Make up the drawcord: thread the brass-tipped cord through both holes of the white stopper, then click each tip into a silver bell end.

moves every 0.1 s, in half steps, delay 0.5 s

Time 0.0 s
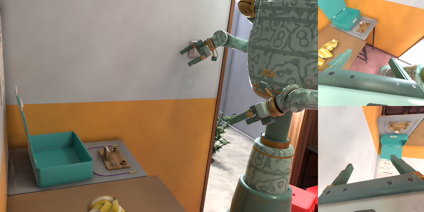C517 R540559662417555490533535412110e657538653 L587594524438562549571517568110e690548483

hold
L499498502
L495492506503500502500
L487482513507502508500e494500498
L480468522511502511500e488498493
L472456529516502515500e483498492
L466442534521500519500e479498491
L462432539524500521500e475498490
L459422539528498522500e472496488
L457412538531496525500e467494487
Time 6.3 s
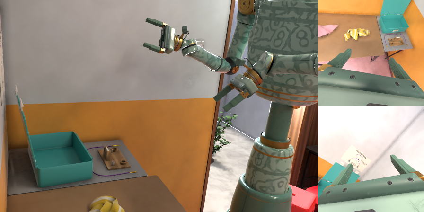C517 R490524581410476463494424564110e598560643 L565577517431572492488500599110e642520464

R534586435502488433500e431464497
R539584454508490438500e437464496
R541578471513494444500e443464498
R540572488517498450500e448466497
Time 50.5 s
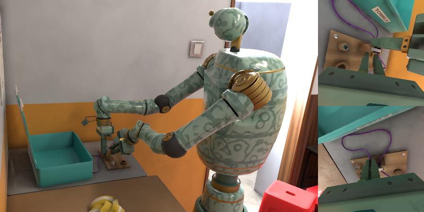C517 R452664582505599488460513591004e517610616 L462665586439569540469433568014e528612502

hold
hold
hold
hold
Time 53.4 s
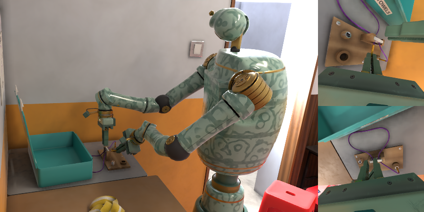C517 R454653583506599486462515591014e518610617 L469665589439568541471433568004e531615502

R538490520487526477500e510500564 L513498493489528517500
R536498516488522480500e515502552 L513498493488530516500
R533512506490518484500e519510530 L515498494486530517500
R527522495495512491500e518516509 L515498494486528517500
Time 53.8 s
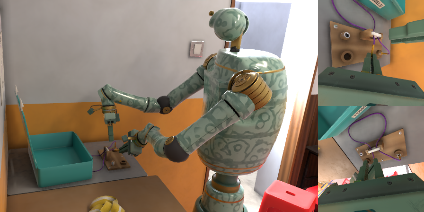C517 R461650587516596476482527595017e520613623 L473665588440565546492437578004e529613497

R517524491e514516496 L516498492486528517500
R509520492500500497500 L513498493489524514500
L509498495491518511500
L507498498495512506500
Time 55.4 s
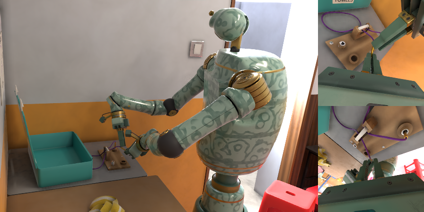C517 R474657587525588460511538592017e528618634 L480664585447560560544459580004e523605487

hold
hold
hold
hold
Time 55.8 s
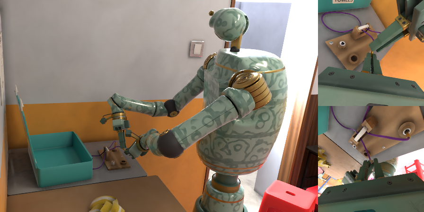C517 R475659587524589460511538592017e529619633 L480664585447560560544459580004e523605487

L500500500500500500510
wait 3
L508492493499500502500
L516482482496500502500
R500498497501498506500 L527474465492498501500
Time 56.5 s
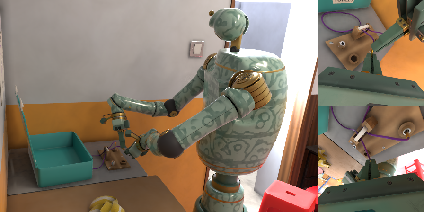C517 R475659587524589460511538592004e529619633 L480664585447560560544459580014e523605487

R496498492504496518500 L535468449488498503500
R496498486506494528500 L537474430485500503500
R497498485505492532500e531524489 L534488415479500504500
R494496485506490535500 L532500405476498504500
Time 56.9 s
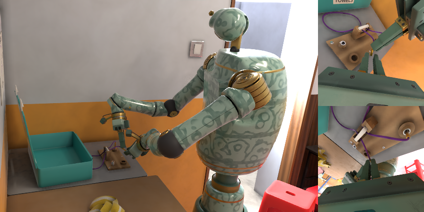C517 R475659587524589460511538592004e529619633 L481663584447560560545460580014e524605486

R493498487506492535500 L528504403475498503500
R491498485506492535500 L527506404475498503500
R492498484506492538500 L527506401476498504500
R495498483506492538500 L526506409478498503500
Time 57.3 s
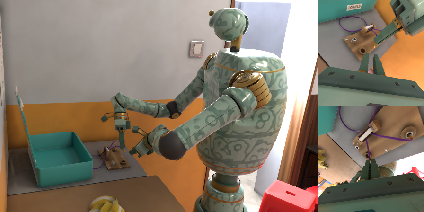C517 R474658585512592464502536593004e532621633 L488657572445564553545469584014e524601476

R495500483507492536500 L521506422480498502500
R492502484506492535500 L516504441485498503500e515484471
R490504484506492535500 L511502460490498503500
R491506483507490536500 L506502479494498501500
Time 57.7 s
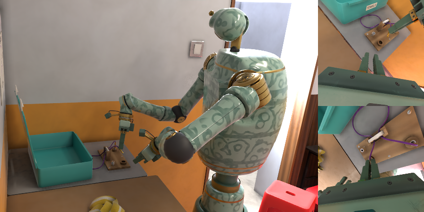C517 R472658582490594468487531594004e539626631 L494658552442571540544486588014e528597462

R489506481507492536500 L503502492
R488506480504492537500
R489508479504492537500
R491508483505492532500
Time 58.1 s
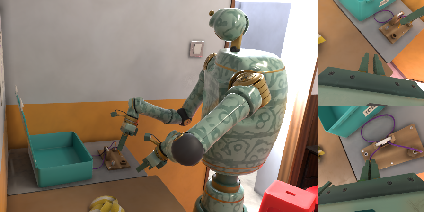C517 R470658578467590471474521594004e546629632 L498659536440574531543498590014e533593453

R493506487505494527500
R495504491502496517500
hold
hold
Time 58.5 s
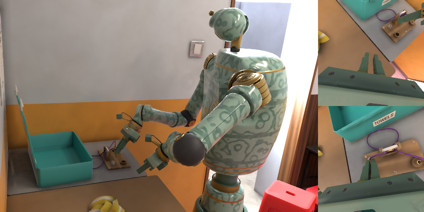C517 R468659574446580472464509593004e551631634 L498659535440574529543499590014e534592451

R502500501500500500500
hold
R501504498499500502500
R502510497499500504500
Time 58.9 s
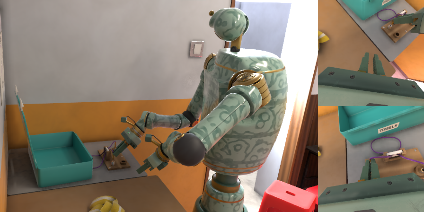C517 R466660571435571471459500591004e554632635 L498659535440575529543499590014e534592451

R504516498499500504500
R503518500
R500516500
R500518500
R500522500
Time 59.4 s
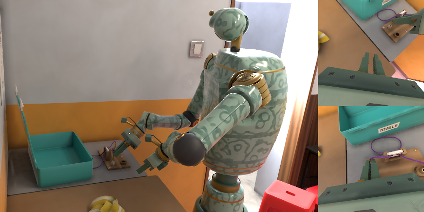C517 R466661570435570471459500591004e555632636 L498659535440575529543499590014e534592451

R502524501
R502524501 L498500499
hold
hold
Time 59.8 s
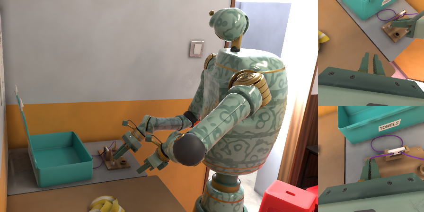C517 R467664570433568470459499591004e556632636 L499659535440574529543499590014e534592451

hold
R502506501
R502498501
R502492501
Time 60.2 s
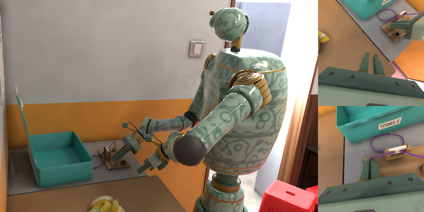C517 R466666570432567470459499591004e557632636 L499659535440574529543499590014e534592451

R502486501
R500488500
hold
hold
hold
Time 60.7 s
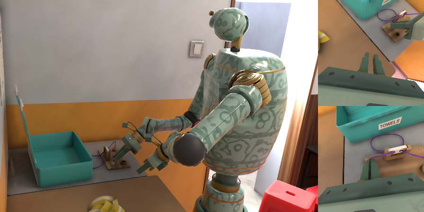C517 R467666570433568470459499591004e557632636 L498659535440575529543499590014e534592451

R501506498
R501512498
hold
R502502501
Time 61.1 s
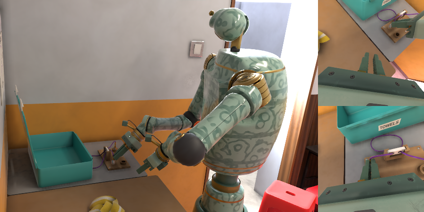C517 R467664570434569471459499591004e556632636 L498659535440575529543499590014e534592451

hold
hold
R500500500500500500510
hold
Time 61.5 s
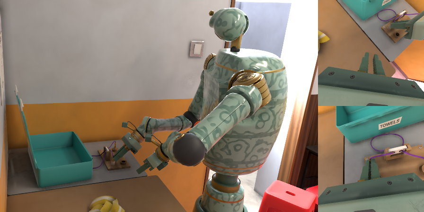C517 R467666570434569471459499591004e556632635 L498659535440575529543499590014e534592451

hold
hold
hold
hold
R513486506
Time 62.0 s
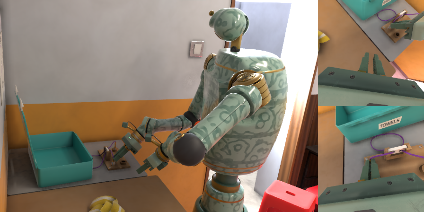C517 R467666570434569471459499591006e557632636 L498659535440575529543499590014e534592451

R524472514
R533464529
R532462543
R518474565
R503486584501500498500
R495490593
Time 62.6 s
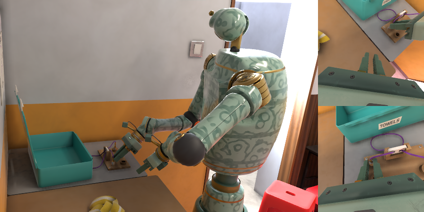C517 R467665571434569470459499591014e557632636 L498659535440575529543499590014e534592451

R493492596501500498500
R492492593501500498500
R491494589501500498500
R485504570
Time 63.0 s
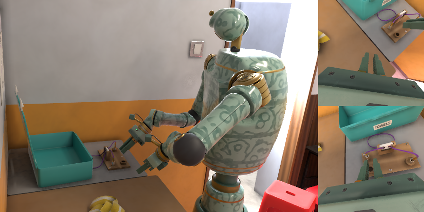C517 R474658580434569471459500591014e563631645 L498659535440574529543499590014e534592451

R478514547
R478520518
R480520499
R489512494
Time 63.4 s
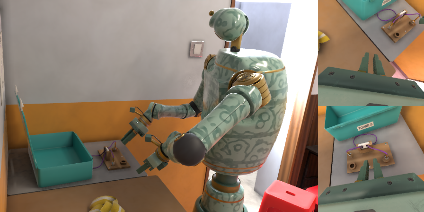C517 R472656600434570471459499591014e565624661 L498659535440574529543499590014e534592451

hold
hold
hold
hold
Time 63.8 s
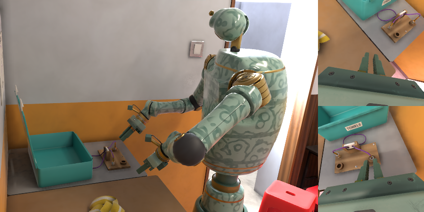C517 R468659610435570471459499591014e564619668 L498659535440575529543499590014e534592451

R492508497
R486516492
R485518490
R487516494
R492508497
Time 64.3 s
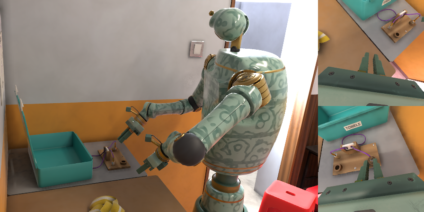C517 R467660610435570471459499591014e563620666 L498659535440575529543499590014e534592451

R498502499
hold
R502500501500500500486
hold
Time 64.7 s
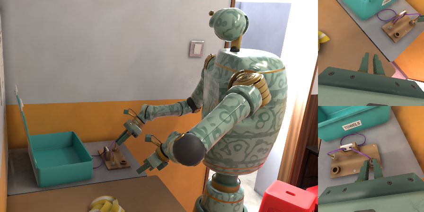C517 R464664608435570471459499591014e561621664 L498659535440575529543499590014e534592451

hold
hold
hold
hold
R500506500
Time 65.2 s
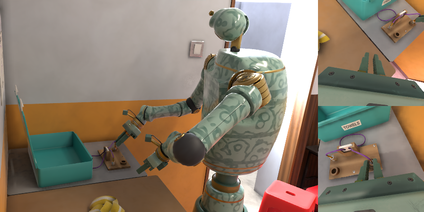C517 R463665608435570471459499591006e560621663 L498659535440575529543499590014e534592451

R500514500
R500520500
R500524500
hold
R502514501
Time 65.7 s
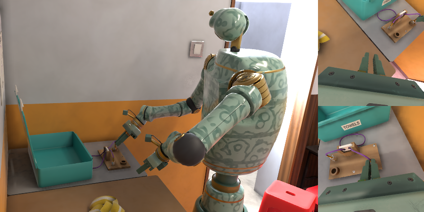C517 R463665608435570471459499591004e560621663 L498659535440575529543499590014e534592451

hold
hold
R503506500
R503498500
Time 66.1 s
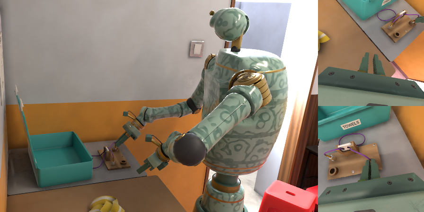C517 R463666608434569471459499591004e561622663 L499659535440574529543499590014e534592451

R502492501
R500486500
hold
hold
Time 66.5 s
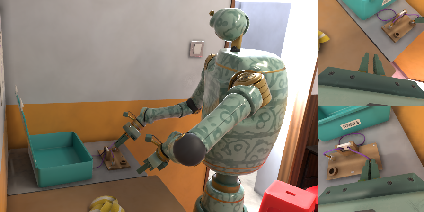C517 R463666608434569471459499591004e561622663 L499659535440574529543499590014e534592451

hold
R502506501
R502510501
R501508498
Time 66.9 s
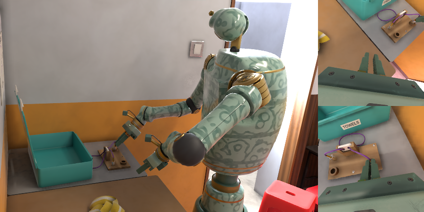C517 R463665608435570471459499591004e560622663 L498659535440575529543499590014e534592451

hold
R502500501
R502500501
R502500501500500500510
hold
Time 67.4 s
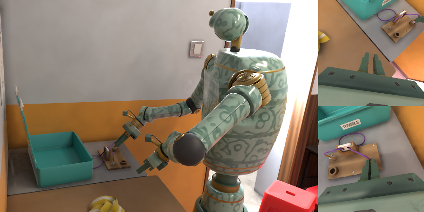C517 R463666608435570471459499591004e560622663 L498659535440575529543499590014e534592451

hold
hold
hold
hold
R512484504 L502498501500500500519
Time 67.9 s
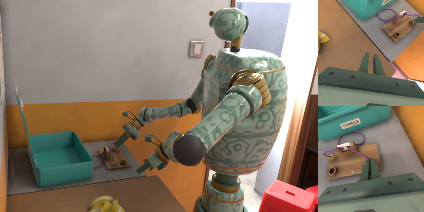C517 R463666608435570471459499591014e560622663 L498659535440575529543499590014e534592451

R525468510501500498511 L502498501500500500540
R536450506502500497500 L500500500500500500530
R539436495502500494535 L501500498500500500523
R533424478503500490500
R526420464506500487519
R520426462507500485500 L500500500
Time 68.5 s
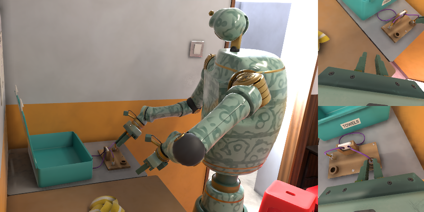C517 R465664609435570471459499591014e561621664 L498659535440575529543499590041e534592451

R518436468507500488507
R514452476505498491500
R509468482502498494500
R503484492
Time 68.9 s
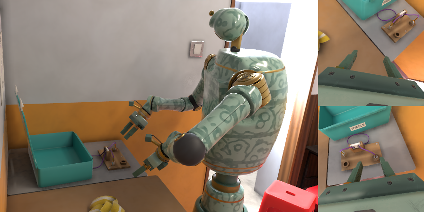C517 R473650607439574473459499591065e562618668 L499659535440575529543499590078e534592451

hold
R500498500
hold
hold
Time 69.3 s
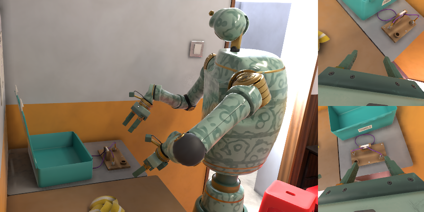C517 R476639601445580476459499591077e554618664 L498659535440575529543499590078e534592451

hold
hold
hold
hold
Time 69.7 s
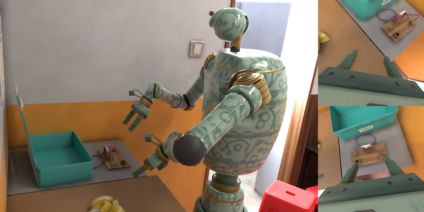C517 R476637600446581476459499591077e552618664 L498659535440575529543499590078e534592451

hold
hold
hold
hold
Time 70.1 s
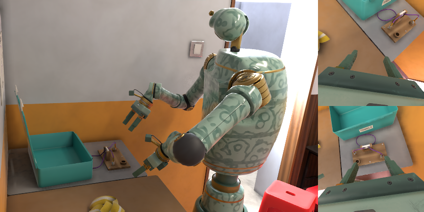C517 R476637600446581476459499591077e552618664 L498659535440575529543499590078e534592451

done
